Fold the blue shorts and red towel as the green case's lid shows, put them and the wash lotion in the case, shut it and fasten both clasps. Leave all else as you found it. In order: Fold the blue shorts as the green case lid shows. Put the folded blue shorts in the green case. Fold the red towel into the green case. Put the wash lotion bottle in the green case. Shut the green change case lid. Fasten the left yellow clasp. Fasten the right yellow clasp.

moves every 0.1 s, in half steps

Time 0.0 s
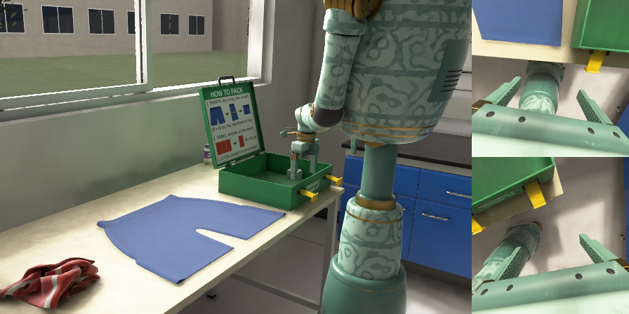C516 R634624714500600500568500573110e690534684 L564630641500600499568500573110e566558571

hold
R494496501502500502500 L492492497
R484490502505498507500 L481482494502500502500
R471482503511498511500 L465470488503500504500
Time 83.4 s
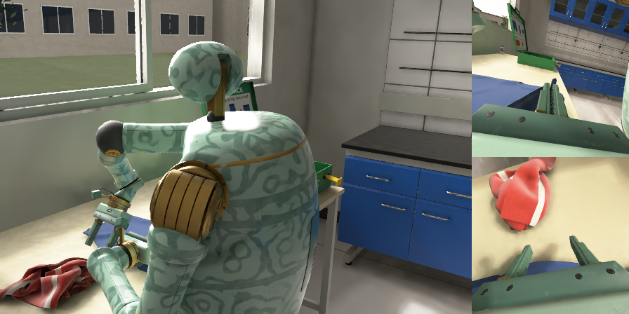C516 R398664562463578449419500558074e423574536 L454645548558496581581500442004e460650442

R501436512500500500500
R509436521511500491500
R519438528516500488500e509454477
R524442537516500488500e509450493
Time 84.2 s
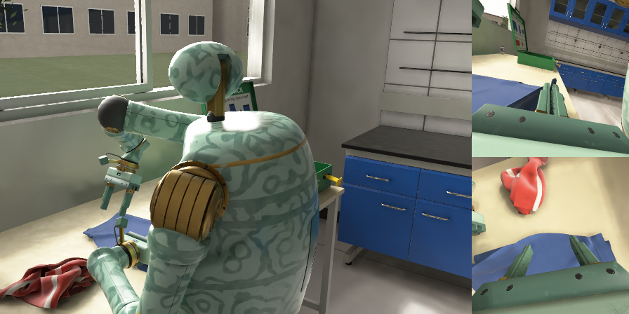C516 R409641578474590464419500559074e425557535 L454645548558496581581500442004e460650442

R545466562511500491500
R545466562513500492500
R547466560513498490500
R545466560513498490500
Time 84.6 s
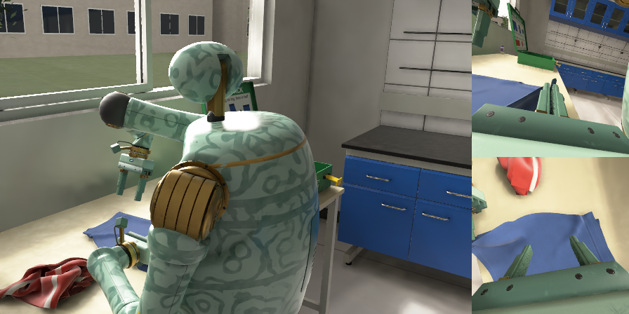C516 R418634592480594472419500558074e425556539 L454645548558496581581500442004e460650442

R545466562513500492500
R545466562511500491500
R545466562511500489500e500492532
R543466560513500490500e504490531
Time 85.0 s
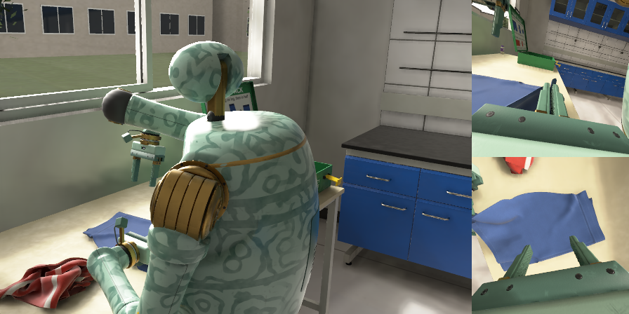C516 R428626605487597481419500558074e425555546 L454645548558496581581500442004e460650442

R536472549511500493500e501496524
R526480533507500495500e502500520
R514488518504500497500
hold
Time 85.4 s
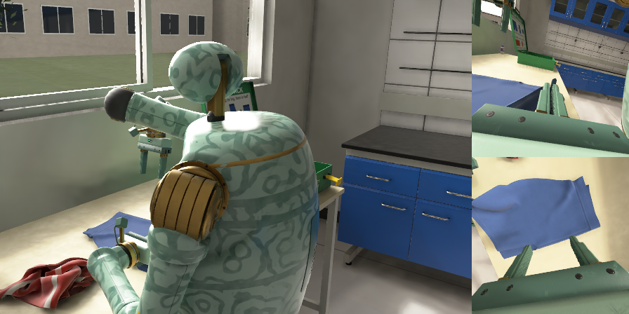C516 R432623612490598485419500558074e425554550 L454645548558496581581500442004e460650442

hold
hold
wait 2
L500500498500500500535
hold
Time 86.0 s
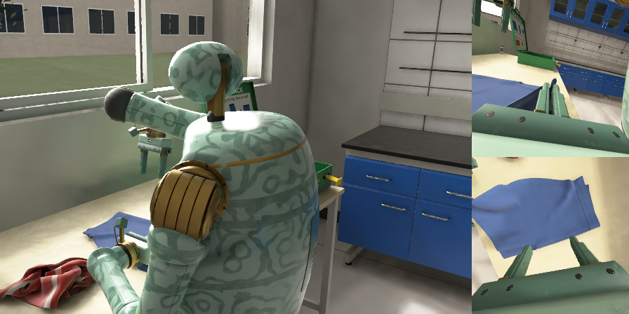C516 R432623612490598486419500558074e425554550 L454645548558496581581500442022e460650442

hold
L502498500
hold
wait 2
L492498487498500502504
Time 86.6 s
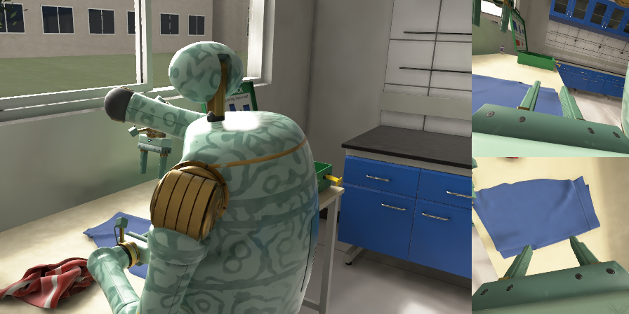C516 R432623611490598486419500558074e425554550 L454645548558496581581500442039e460650442

L481496474494500503511
L469492458491500505500
L464492447491500507508
L462490447491502509500
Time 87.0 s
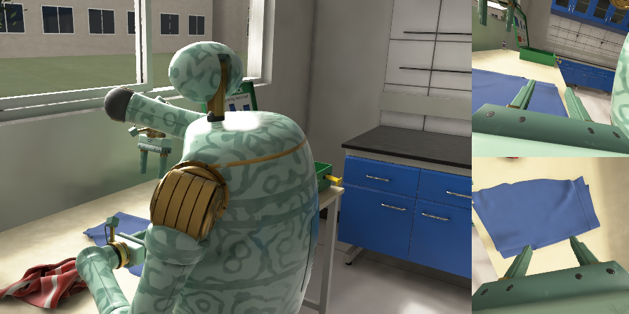C516 R432623611490598486419500558074e425554550 L448644540558503581582500442058e455649435

L468488452489502509500
L473486460487500510500
L478486467482500514500
L485484476478500515500
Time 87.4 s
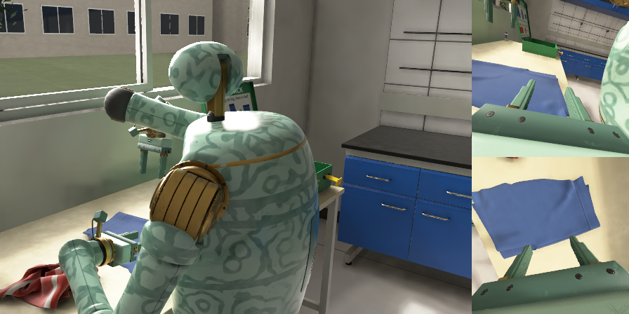C516 R432623611490598486419500558074e425554550 L442642532557514581581500442058e447647426

L488484482476500517500
L492482487476500517500
L492482487476502517500
L492482487476502517500
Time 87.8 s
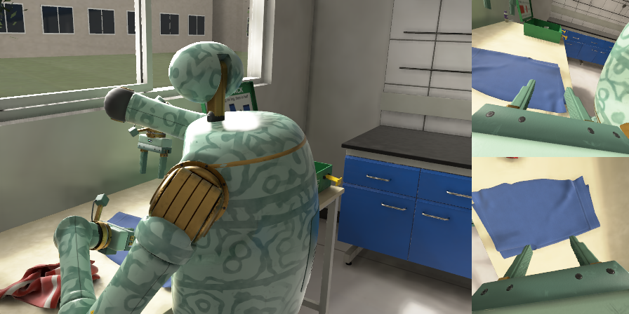C516 R432623611490598486419500558074e425554550 L439638527554537575581500442058e436640423

L492480487476500517500e453466502
L494480487476500517500
L493480489476500517500
L492482487476500517500
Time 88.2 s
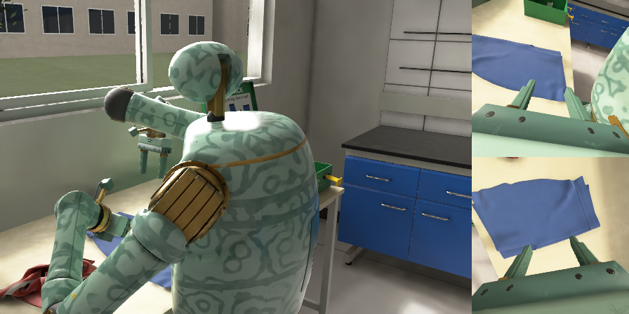C516 R432623611490598486419500558074e425554550 L437634525548557567581500442058e425632424

L492482487478502517500
L493484489482502514500
L495486491487500510500
L499492494491500505500
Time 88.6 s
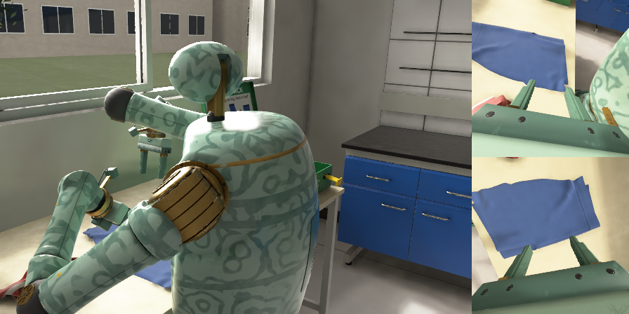C516 R432623611490598486419500558074e425554550 L436631523542569559581500442058e417623426

hold
L500500500
hold
L498500500500500502500
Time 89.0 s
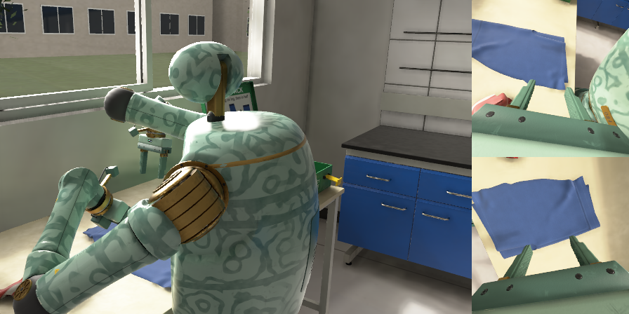C516 R432623611490598486419500558074e425554550 L435630522541571557581500442058e416622426

L489502493496498503500
L476504483489494505500
L459510471483490506500
L446512461479486509500
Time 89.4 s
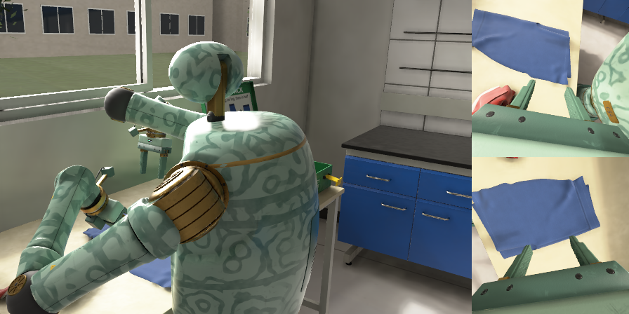C516 R432623611490598486419500558074e425554550 L430631519537576553584498445058e414618424

L441512458476486511500
L441512458476486511500
L439512456474486511500e484464484
L439512456474486511500
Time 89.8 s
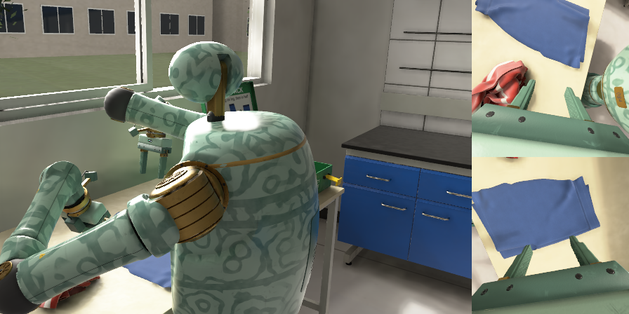C516 R432623611490598486419500558074e425554550 L417634510525587542589496455058e410610419

L441512456474486511500
L441510456476486511497
L439510456476486511497
L441510458474486511500
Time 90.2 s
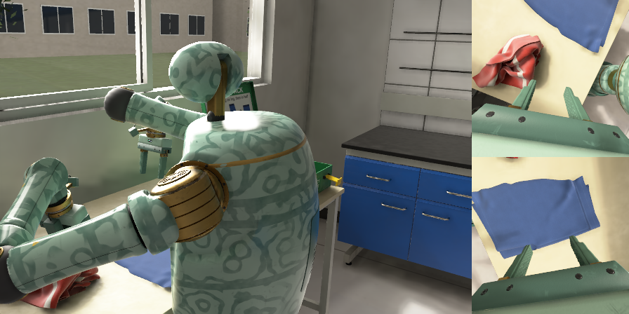C516 R432623611490598486419500558074e425554550 L404637501514595528594496465055e407602416

L441510456474486511500
L441510456476486511500
L441510454476484511500
L443508457476486511500
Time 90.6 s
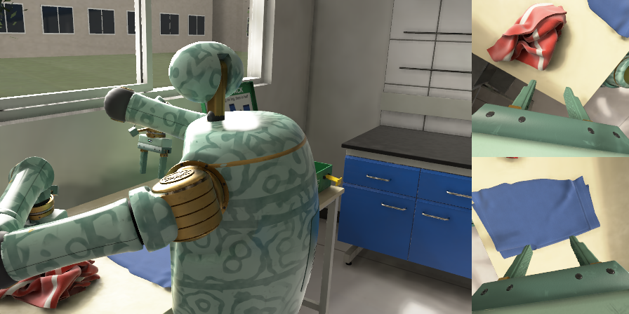C516 R432623611490598486419500558074e425554550 L392639491505599511597498476055e405596415

L454506466481488510500
L467504476485492506500
L482502486492496503500
hold
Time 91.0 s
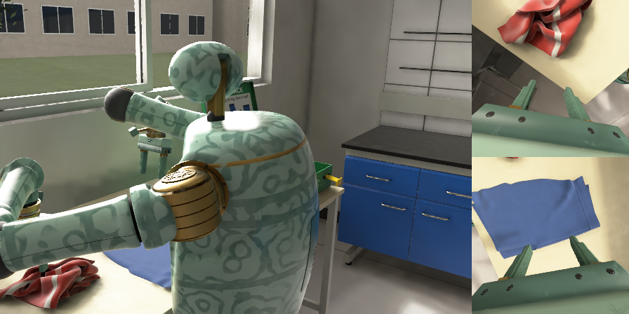C516 R432623611490598486419500558074e425554550 L384640486500600501598500482055e404592416

hold
hold
R502500500
R504500502500504500500
R507498505500508498500
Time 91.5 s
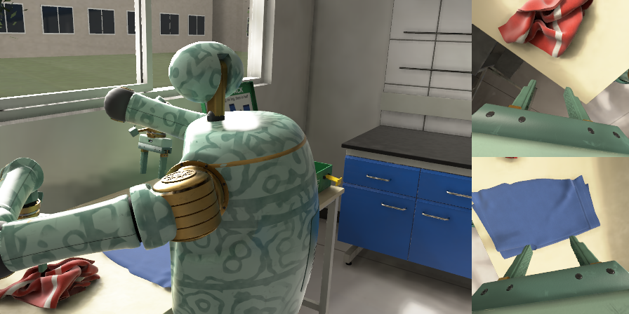C516 R432623612490598486420500560074e425554550 L384640486500600500598500482055e404592416

R513496508500512496500e498512502
R517494512501518494500e496516503
R520494517503524494500e495522507
R526490519503530492500e495522507
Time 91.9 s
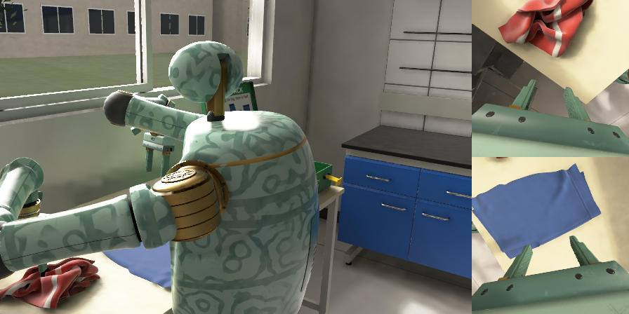C516 R436622615492599488430503571074e425557551 L384640486500600500598500482055e404592416

R532488520503536490500e497524512 Le502508502
R534486522503540490500e496526516
R535484524505544489500e496534518
R539480527508548487500e496534516
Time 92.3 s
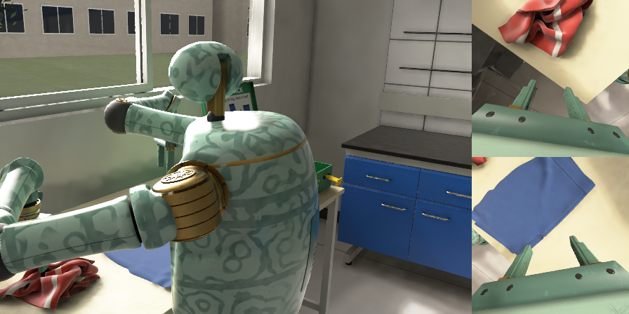C516 R442619619496600492451505587074e424562554 L384640486500600500598500482055e404593417

R543476527510552487500e496538516
R543474525512556487500e498544518
R543470525514558486500e500548520
R543466523516560486500e501550522
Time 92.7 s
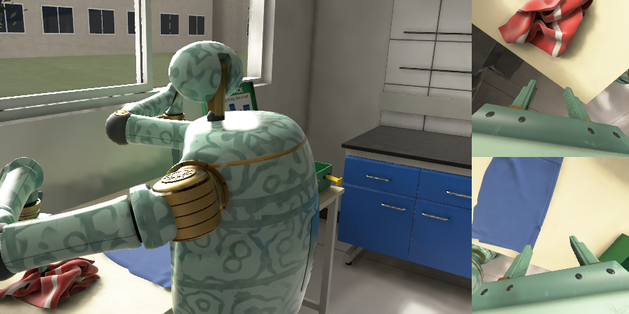C516 R451613625505600501491500600074e423571558 L384640486500600500598500482055e404593417

R544462521520562486500e502554518
R540456517524564485500e504556517
R537452513526564485500e508558519
R533452508530564486500e510562519
